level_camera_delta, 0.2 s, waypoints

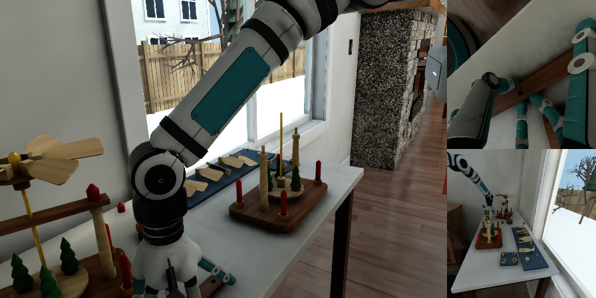R -102 408 399, 0 100 -1, -79 0 61, 29, tips 0 -22 146, 107 -35 135, 12 19 146, -12 19 146, -107 -35 135. Base. Camera 423, -2 31 95, 100 5 0

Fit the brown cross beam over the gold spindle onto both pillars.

R500486500501500500485t500516492i493502506m495487493r505489495l507502506 B500501500
